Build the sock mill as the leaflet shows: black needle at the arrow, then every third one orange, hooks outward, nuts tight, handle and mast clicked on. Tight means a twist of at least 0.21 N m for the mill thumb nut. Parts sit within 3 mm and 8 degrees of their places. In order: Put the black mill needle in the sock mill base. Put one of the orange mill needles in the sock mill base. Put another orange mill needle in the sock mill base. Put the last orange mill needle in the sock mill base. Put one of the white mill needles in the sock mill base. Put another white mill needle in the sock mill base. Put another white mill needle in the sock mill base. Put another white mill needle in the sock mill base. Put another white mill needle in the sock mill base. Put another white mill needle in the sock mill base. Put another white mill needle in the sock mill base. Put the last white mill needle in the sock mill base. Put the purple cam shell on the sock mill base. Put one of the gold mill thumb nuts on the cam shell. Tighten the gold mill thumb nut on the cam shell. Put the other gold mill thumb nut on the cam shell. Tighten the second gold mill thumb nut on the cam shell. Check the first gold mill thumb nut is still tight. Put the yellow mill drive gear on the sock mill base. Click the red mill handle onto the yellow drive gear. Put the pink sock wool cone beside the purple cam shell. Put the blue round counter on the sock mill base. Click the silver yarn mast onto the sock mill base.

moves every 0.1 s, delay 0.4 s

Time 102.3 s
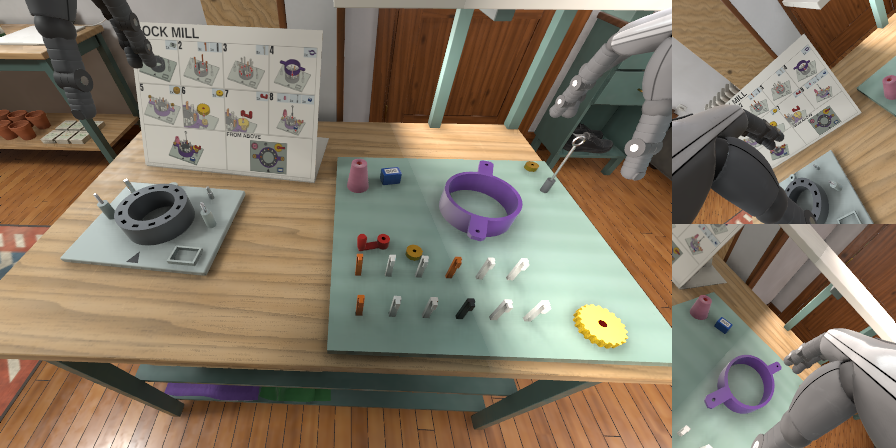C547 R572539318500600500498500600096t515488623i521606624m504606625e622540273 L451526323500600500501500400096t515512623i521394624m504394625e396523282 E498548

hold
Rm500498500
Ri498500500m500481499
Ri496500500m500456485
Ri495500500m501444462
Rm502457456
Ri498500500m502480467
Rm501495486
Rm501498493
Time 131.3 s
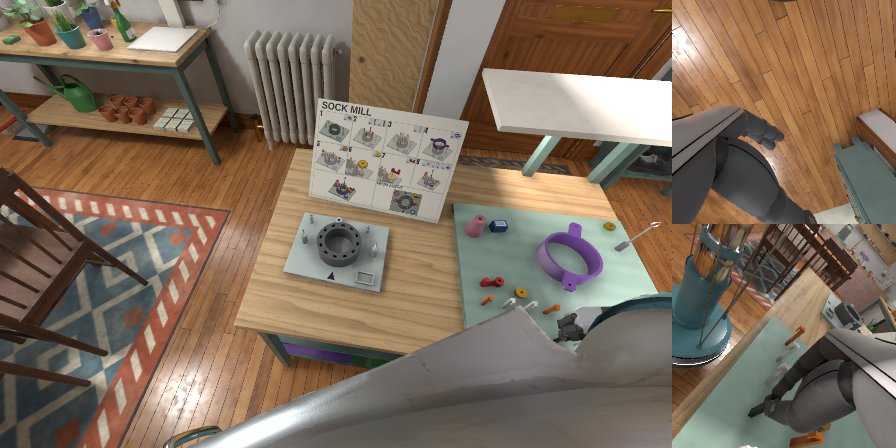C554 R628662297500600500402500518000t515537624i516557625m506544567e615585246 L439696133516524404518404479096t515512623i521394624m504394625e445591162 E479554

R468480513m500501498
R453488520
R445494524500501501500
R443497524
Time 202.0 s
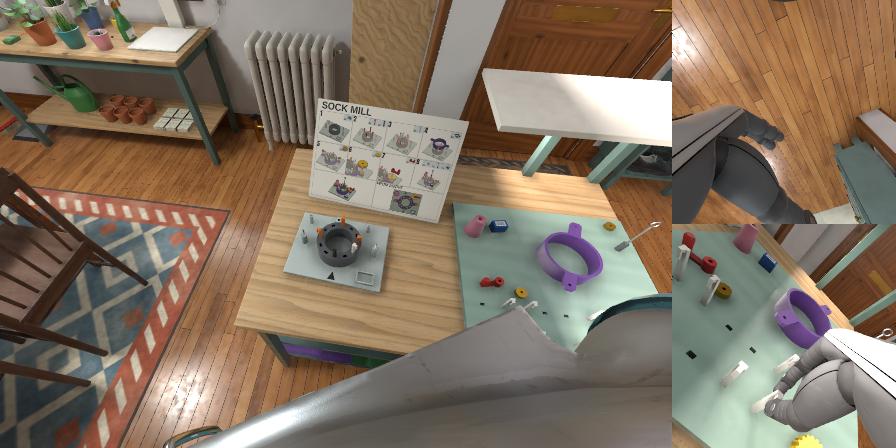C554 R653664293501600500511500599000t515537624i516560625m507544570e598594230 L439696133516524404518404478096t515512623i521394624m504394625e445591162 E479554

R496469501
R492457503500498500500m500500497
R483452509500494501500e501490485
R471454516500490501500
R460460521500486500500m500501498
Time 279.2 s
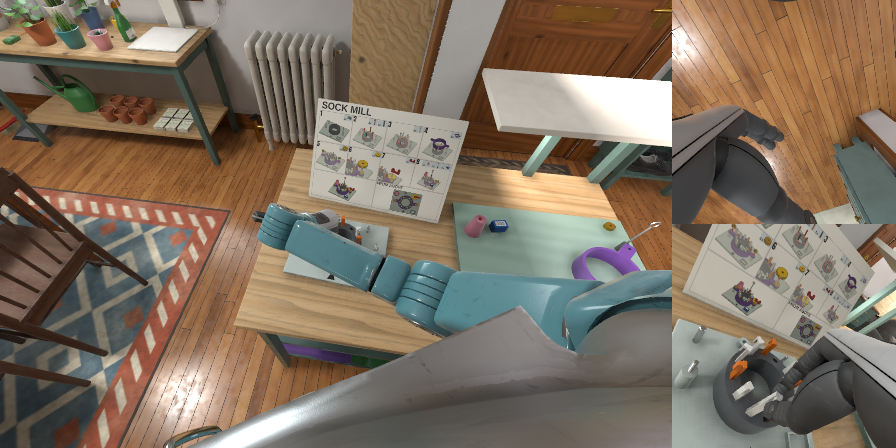C554 R494652350504600504570495571001t516535624i516557626m507545562e537601293 L439696133516524404518404478096t515512623i521394624m504394625e445591162 E479554

R500506500
R500505500
R500505499e501499502
R500506500e501498504
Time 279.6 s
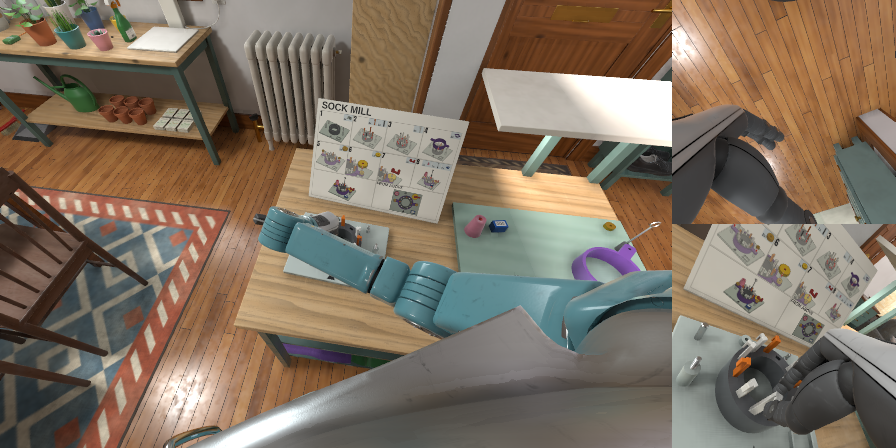C554 R494654350504600504570494571001t516535624i516557626m507545562e537601292 L439696133516524404518404478096t515512623i521394624m504394625e445591162 E479554

R500505501e501498505
R500504500e501498504
hold
hold
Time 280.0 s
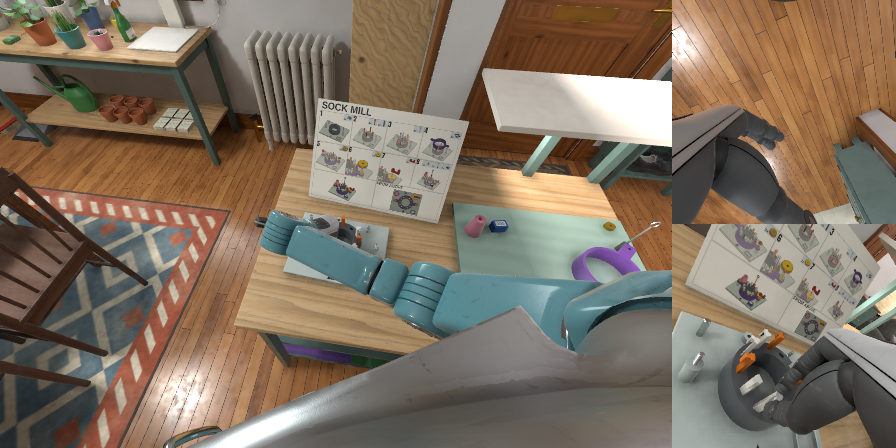C554 R494657350504600504570495571001t516535624i516557626m507545562e537601292 L439696133516524404518404479096t515512623i521394624m504394625e445591162 E479554

hold
Rt500506499i501493498
Rt500499500i500499500
Ri500501500
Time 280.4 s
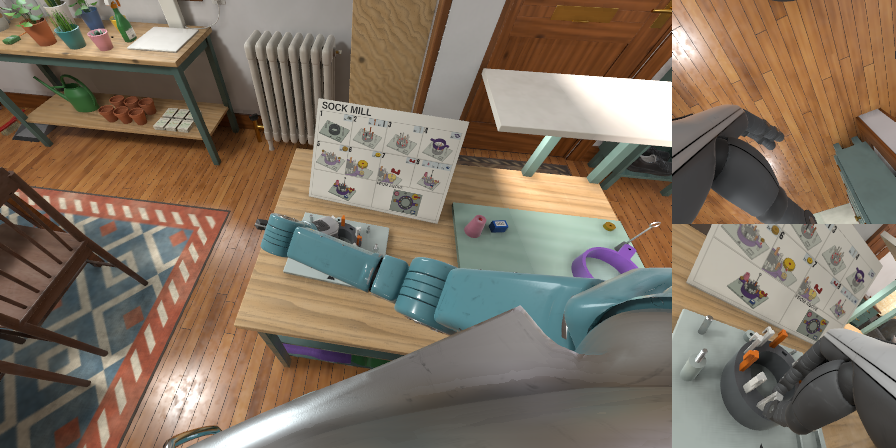C554 R492660348504600504570494571001t516535624i516557626m507545562e535602291 L437698131515524404518404478096t515512623i521394624m504394625e443593160 E479554

Rt500499500i500502500
Rt500499500i500502500
Rt500498500i499503500
Rt500491500i499509500m500499504
Rt500492500
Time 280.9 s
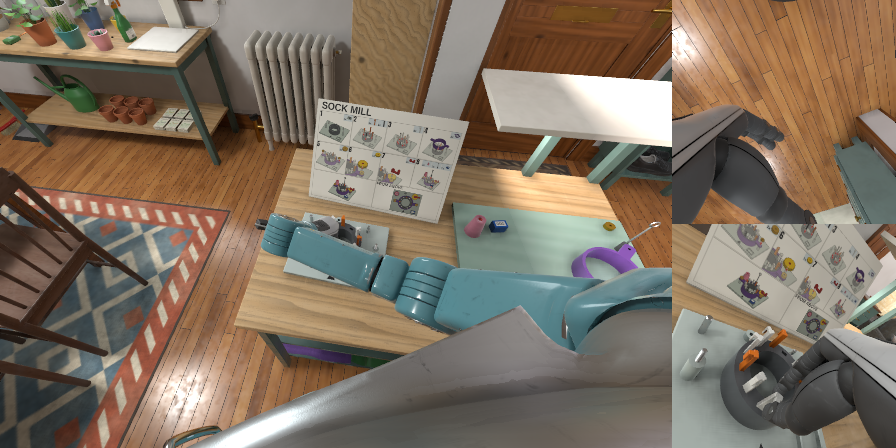C554 R492660348504600504570494571004t515533624i516558626m507545562e535602292 L437698131515524404518404478096t515512623i521394624m504394625e443593160 E479554

Rt500495500m499499508
Rm499500505
hold
Rm500500502
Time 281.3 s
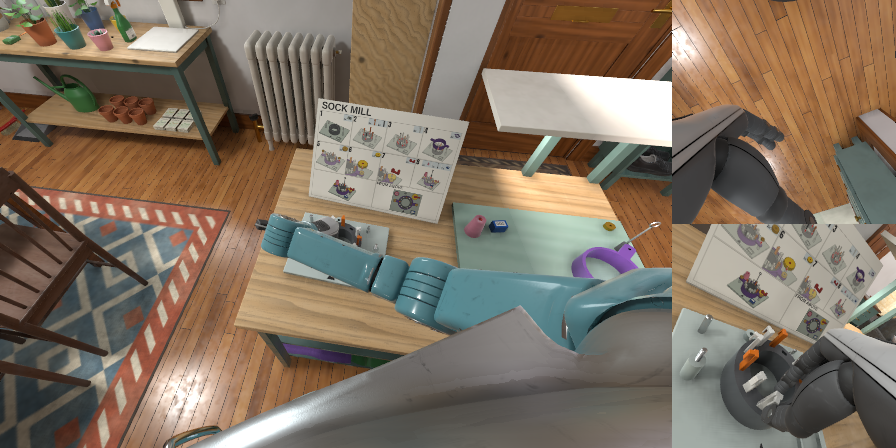C554 R492660348504600504570495571011t515529624i515564626m507544564e535602291 L437698131515524404518404478096t515512623i521394624m504394625e443593160 E479554

Rm500500502
Rm500500502
Rm500500502
Rm500500502
Rm500500502
Rm500500502
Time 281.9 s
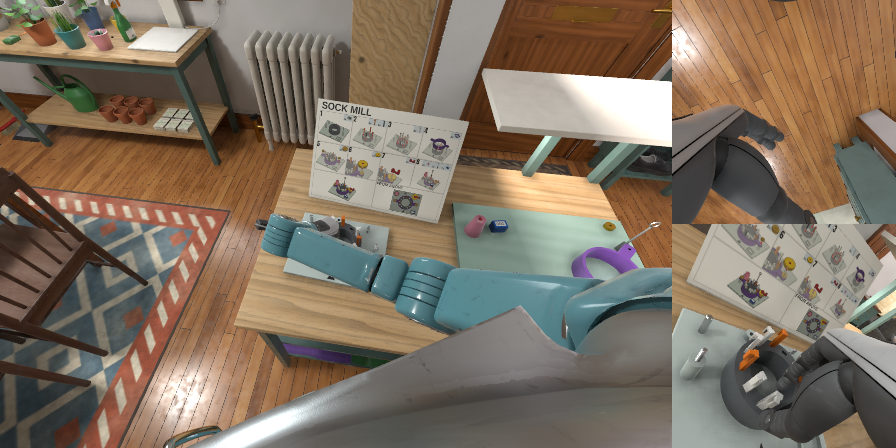C554 R492660348504600504570495571016t515526624i515569626m506544571e535602291 L437698131515524404518404478096t515512623i521394624m504394625e443593160 E479554

hold
R500494500
R500483500
R501469500500499500500
R501456501500496500500
R502447502500491500500
R504441503500486500500e518494517
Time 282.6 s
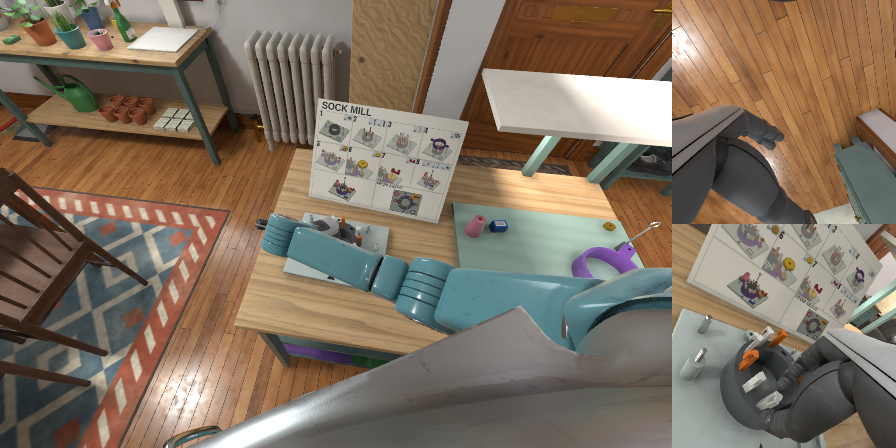C554 R492659348504600504570495571015t515526624i515569626m506543574e535602291 L437698131515524404518404478096t515512623i521394624m504394625e443593160 E479554

R508440505499481499500
R511442507499476499500e524492517
R517445511499472500500e529492515
R524452515499469500500
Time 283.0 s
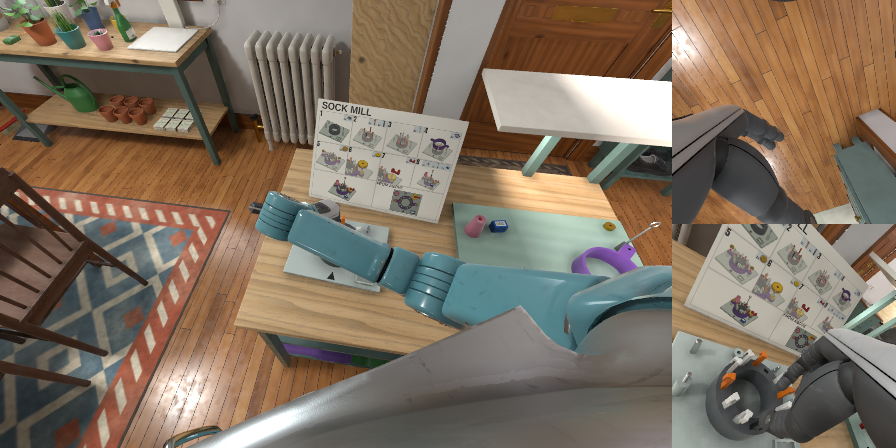C554 R492642348503600505565495576015t515526624i515569626m506543574e540602294 L437698131515524404518404478096t515512623i521394624m504394625e443593160 E479554

R530463519499468500500
R536477523499468500500
R539491524500468500500
R541500523500468500500
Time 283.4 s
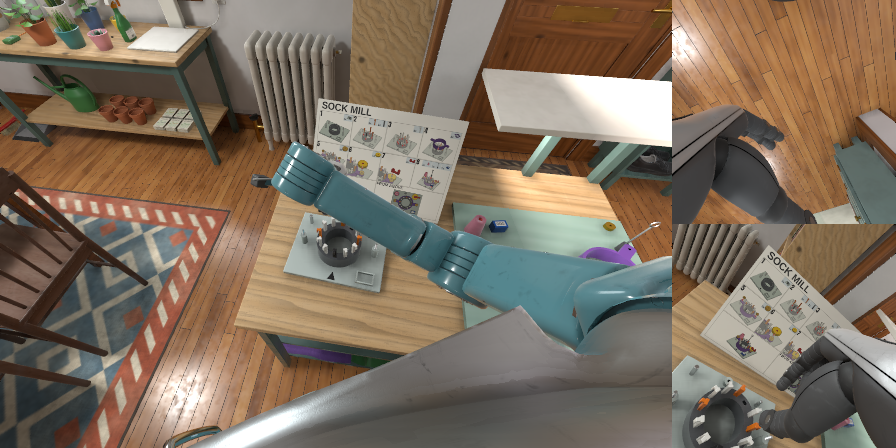C554 R497617351501600505536495593015t515526624i515569626m506543574e551598302 L437698131515524404518404479096t515512623i521394624m504394625e443593160 E479554

R543506518499468500500
R545510512499468500500
R545512503499468500500
R544512493499468500500
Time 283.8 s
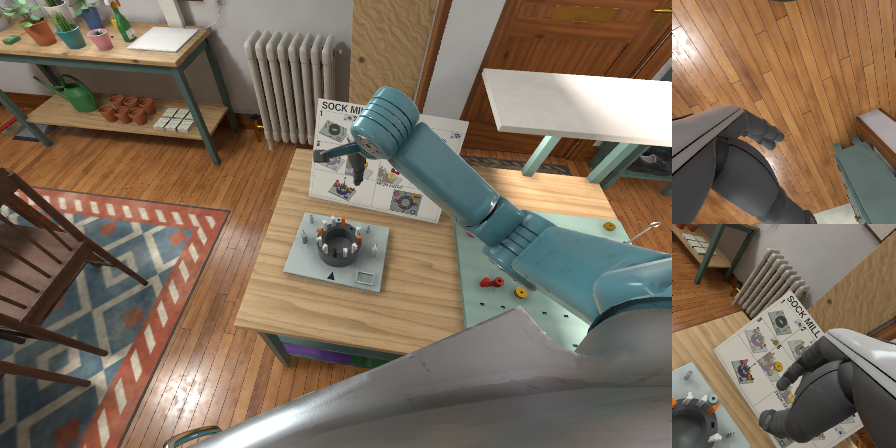C554 R512606361500600504488496599015t515526624i515569626m506543574e573593305 L437698131515524404518404478096t515512623i521394624m504394625e443593160 E479554

R541513483499468500500
R536513474500468500500
R531513468499468500500
R528513465499468500500
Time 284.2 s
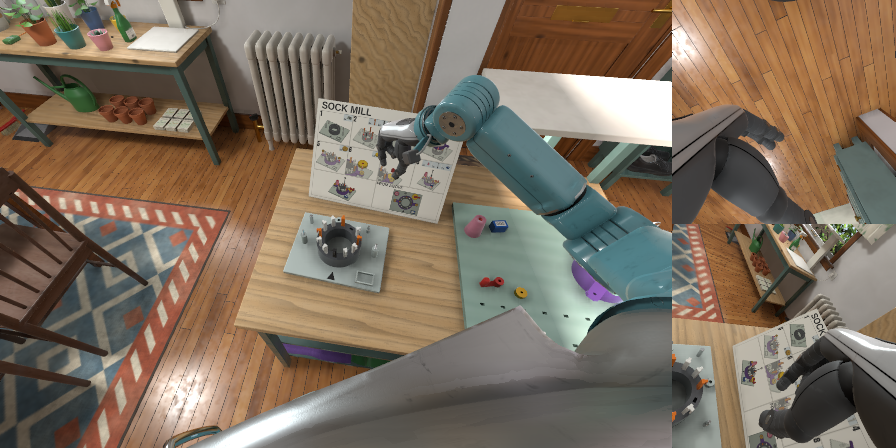C554 R530609366499600503444497583015t515526624i515569626m506543574e597584300 L437698131515524404518404478096t515512623i521394624m504394625e443593160 E479554

R528514465499468500500
R528515466499468499500
R529517467499468499500e506497489
R529519468499467499500
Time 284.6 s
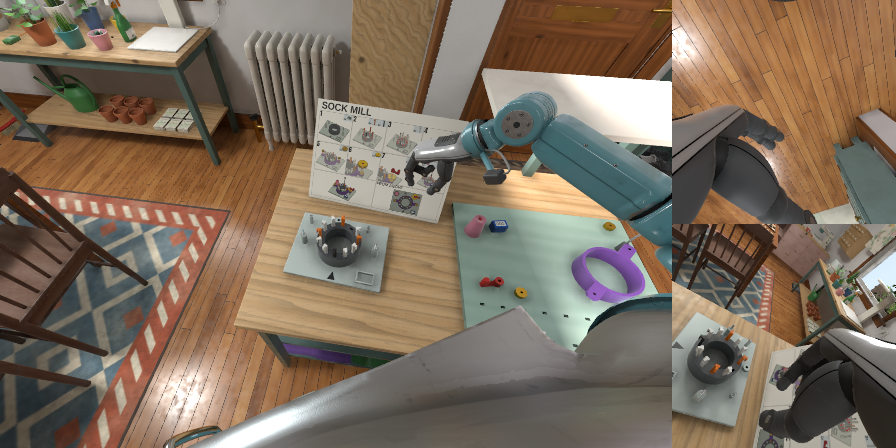C554 R546614356498600502412497548015t515526624i515569626m506543574e613573290 L437698131515524404518404478096t515512623i521394624m504394625e443593160 E479554

R530520468498467499500
R531520469498467498500
R531521470499467498500
R531521471499467499500
